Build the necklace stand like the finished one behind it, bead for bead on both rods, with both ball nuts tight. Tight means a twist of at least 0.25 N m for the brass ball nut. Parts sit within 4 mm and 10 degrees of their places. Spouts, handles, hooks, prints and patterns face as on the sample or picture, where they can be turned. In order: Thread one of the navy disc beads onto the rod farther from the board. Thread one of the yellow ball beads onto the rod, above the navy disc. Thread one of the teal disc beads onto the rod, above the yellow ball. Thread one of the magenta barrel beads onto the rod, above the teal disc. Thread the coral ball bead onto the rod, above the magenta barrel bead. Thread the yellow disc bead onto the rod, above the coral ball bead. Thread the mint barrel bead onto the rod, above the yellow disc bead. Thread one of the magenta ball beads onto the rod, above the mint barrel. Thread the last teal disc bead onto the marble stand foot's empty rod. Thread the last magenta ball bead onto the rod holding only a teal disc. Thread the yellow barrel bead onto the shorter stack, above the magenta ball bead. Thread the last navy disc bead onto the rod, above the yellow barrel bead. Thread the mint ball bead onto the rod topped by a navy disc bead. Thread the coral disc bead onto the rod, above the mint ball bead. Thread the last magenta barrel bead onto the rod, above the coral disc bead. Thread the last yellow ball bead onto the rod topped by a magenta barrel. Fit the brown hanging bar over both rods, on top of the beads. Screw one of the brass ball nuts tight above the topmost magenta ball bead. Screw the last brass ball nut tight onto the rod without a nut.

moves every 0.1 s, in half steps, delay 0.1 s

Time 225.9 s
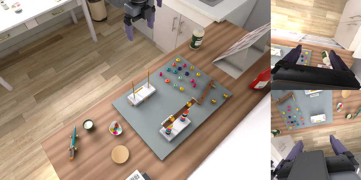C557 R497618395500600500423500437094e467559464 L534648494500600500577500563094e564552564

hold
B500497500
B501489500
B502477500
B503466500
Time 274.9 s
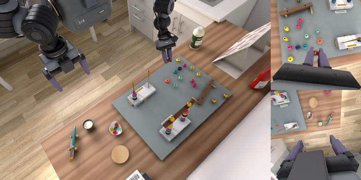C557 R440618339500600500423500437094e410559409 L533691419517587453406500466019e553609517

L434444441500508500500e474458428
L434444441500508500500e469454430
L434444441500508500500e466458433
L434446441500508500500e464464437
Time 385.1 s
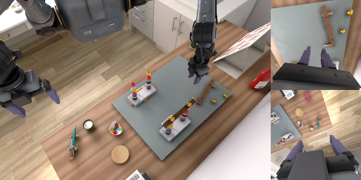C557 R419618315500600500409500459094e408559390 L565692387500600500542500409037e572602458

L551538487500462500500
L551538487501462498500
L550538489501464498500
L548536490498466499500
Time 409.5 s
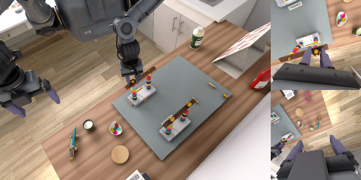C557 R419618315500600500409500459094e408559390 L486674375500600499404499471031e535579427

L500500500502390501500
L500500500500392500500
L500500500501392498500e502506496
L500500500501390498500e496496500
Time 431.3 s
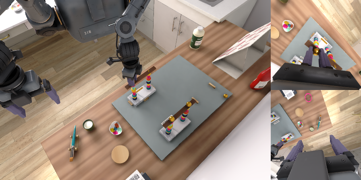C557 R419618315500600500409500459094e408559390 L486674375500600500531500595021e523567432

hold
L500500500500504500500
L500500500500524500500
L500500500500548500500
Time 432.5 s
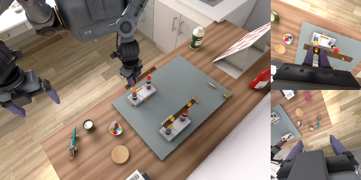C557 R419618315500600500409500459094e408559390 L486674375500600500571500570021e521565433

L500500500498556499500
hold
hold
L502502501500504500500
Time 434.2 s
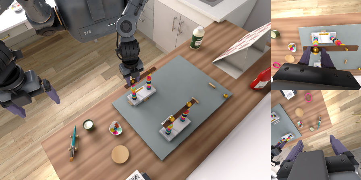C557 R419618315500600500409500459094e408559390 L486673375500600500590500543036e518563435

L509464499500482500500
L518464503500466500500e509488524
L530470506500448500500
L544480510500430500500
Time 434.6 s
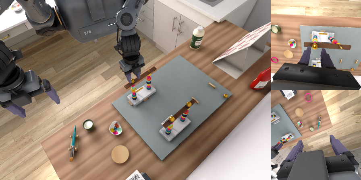C557 R419618315500600500409500459094e408559390 L488666375500600500584500555036e519560439

L559492510500416500500e568522514
L571504513500408500500e591542506
L580508517502404501500e583540514
L586508517502404501500e571534522
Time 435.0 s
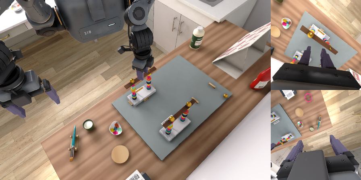C557 R419618315500600500409500459094e408559390 L500664377500600499537501593036e534565442

L587510516501404498500e572542524
L585510515501404498500
L585512515500404500500
L586514513500404500500
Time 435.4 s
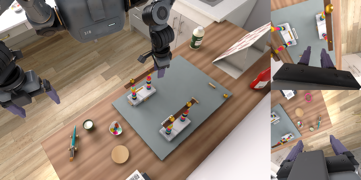C557 R419618315500600500409500459094e408560390 L519666381500600500464500593036e549574447

L585520510501404498500
L585522506501406498500
L584526501500406500500e530528515
L582530501500404500500e526530511
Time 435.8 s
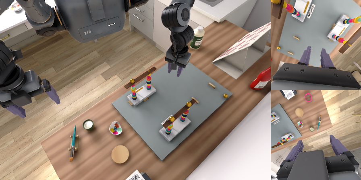C557 R419618315500600500409500459094e408559390 L538670383500600500411500545036e559581453

L581534498500404500500e525534507
L580538495500404500500
L579540493501404498500
L576542491501404498500
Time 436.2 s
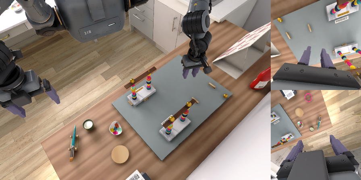C557 R419618315500600500409500459094e408559390 L556677383499600500404499473036e565588455

L576542489500404500500
L576542489500404500500e510536487
L576544489501404498500
L576544489501404498500
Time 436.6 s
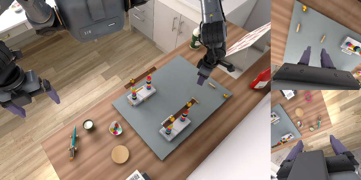C557 R419618315500600500409500459094e408559390 L573687381499600500447500415036e568598452

L576544489498404499500
L576542491498404499500
L574542490501404498500
L572540490501406498500
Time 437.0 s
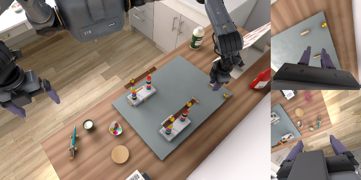C557 R419618315500600500409500459094e408559390 L590696378499600500518500402036e569608447

L565536491500408500500
L558532492500412500500
L546526494501428498500e477532457
L535520493499446497500
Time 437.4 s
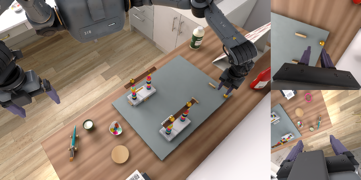C557 R419618315500600500409500459094e408559390 L605705377499600500578501437036e566619437

L523512497498466499500
L512510498500482500500
L504508500
L500508500
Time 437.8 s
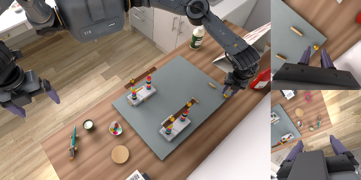C557 R419618315500600500409500459094e408560390 L610708376499600500593500462036e562624431

L500506500
L501504498
hold
L500502500
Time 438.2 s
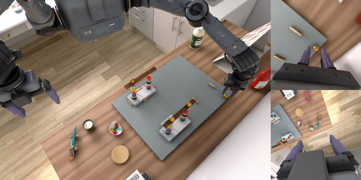C557 R419618315500600500409500459094e408560390 L610709376500600500593500462036e561625431

hold
hold
L500502500
L500506500
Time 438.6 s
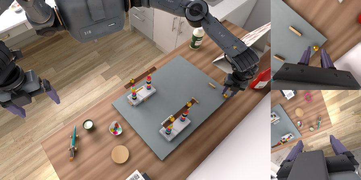C557 R419618315500600500409500459094e408560390 L610710376500600500593500462036e561625431

L499518502
L499528502
L500532500
L499530497500500500464
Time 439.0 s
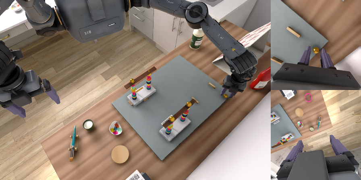C557 R419618315500600500409500459094e408560390 L610714376500600500593500462036e561627431

L500522500
L502510501
hold
L500502500
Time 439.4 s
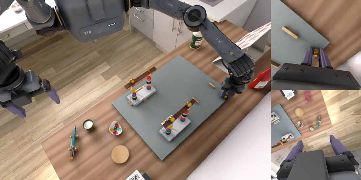C557 R419618315500600500409500459094e408560390 L610718376500600500593500462022e560631429

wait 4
L498498499
L498490499
L500472500
L499454502
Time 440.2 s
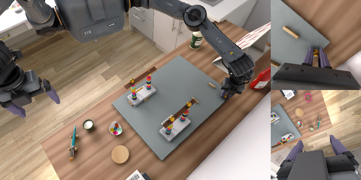C557 R419618315500600500409500459094e408560390 L610717376500600500593500462021e561630430

L482434506500498500500
L460422511500496500500
L440424518500496500500e540434574
L423434523499496502500e532434573
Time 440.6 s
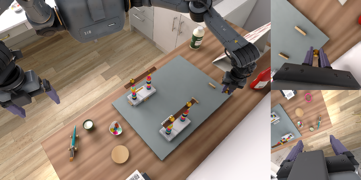C557 R419618315500600500409500459094e408560390 L606704377500600500593500464021e566620438

L414438524499494502500e520436565
L413440526502492501500e509444554
L413440526502492501500e502446542
L414440524501492503500e495444537
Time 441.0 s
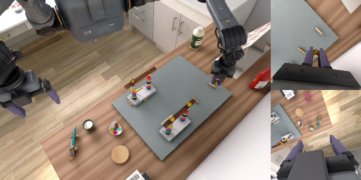C557 R419618315500600500409500459094e408559390 L588690382501600499595499468021e571606453

L413440526501492503500e490444533
L415442526501492503500e486444529
L412444523501492503500e484450522
L409446520502492501500e480450515
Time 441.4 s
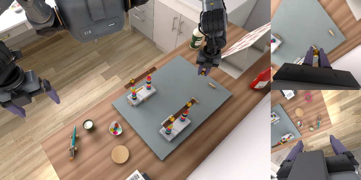C557 R419618315500600500409500459094e408559390 L569676388501600499596499473021e570594461

L405454518502492501500e478456506
L400462514501492503500e474458500
L397472508501492503500e471458492
L394480504502492501500e472468479
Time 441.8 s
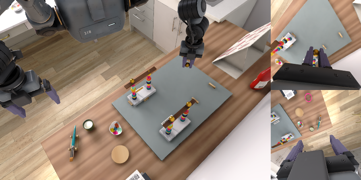C557 R419618315500600500409500459094e408559390 L549666392501600499598499479021e565584463

L392490499501494503500e474480469
L390498497501494503500e474484460
L396500494501492503500e470486454
L403502493500492500500e468490453
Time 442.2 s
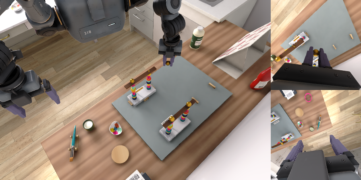C557 R419618315500600500409500459094e408559390 L525663392500600500599500484021e559578457

L422504495e473494462
L442502497501496503500e480494472
L466500498
L484500497
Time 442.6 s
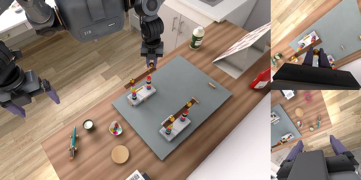C557 R419618315500600500409500459094e408559390 L508664391500600500599500489021e553576449

L494500499500500500500
hold
hold
hold
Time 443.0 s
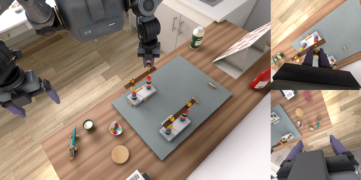C557 R419618315500600500409500459094e408559390 L505664391500600500599500489021e552576447

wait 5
L502516501
L504532502
L501532503
L499526502498500499500
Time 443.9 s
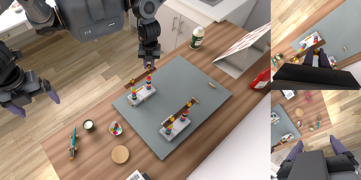C557 R419618315500600500409500459094e408559390 L506667391500600500599500489021e553578446

L500520500
L500514500
L501512498
L500510500
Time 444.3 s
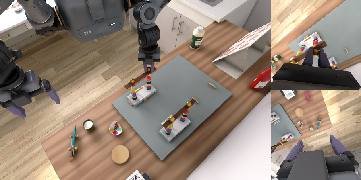C557 R419618315500600500409500459094e408559390 L506672391500600499599500489021e554580445

L501508498
L501506498
hold
hold
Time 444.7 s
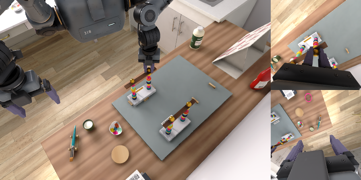C557 R419618315500600500409500459094e408559390 L506674391500600500599500489021e554581444

L501504498500544500500e493492501
L501504498500588500500
L501504498498604499500
L500504500498606499500e488486502
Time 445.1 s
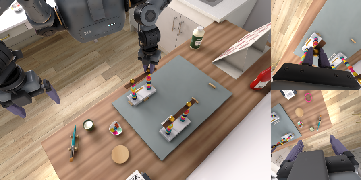C557 R419618315500600500409500459094e408559390 L506674391500600500586500450021e553579445

L499504497498606499500
L499504497500606500500e486484503
L499504497498606499500
L498504499498608499500
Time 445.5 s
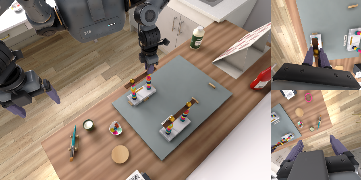C557 R419618315500600500409500459094e408559390 L506674391500600500524500403021e551576446

L498504499498608499500e487484501
L498504499498606499500
L498504499498606499500
L497504501498608499500e487486505
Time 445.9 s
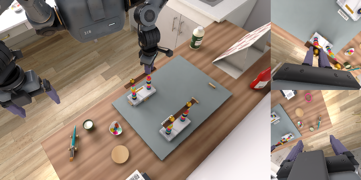C557 R419618315500600500409500459094e408559390 L506674391500600500447500415021e548573446

L499504502498608499500
L499504502500606500500e499500502
L499504502500606500500
L499504502499606502500
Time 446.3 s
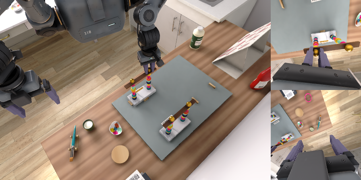C557 R419618315500600500409500459094e408559390 L506674391500600500402500479021e546571447

L499504502500608500500e503500499
L501504503500606500500
L502504501500606500500
L502502501500606500500e499498502
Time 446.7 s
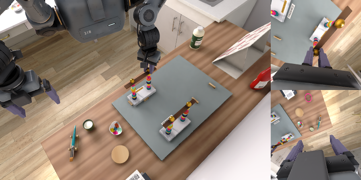C557 R419618315500600500409500459094e408559390 L505674391500600500417500555021e546571447

L502502501500606500500e510510498
L502502501500606500500
L503502499500608500500
L503502499500608500500e505506498
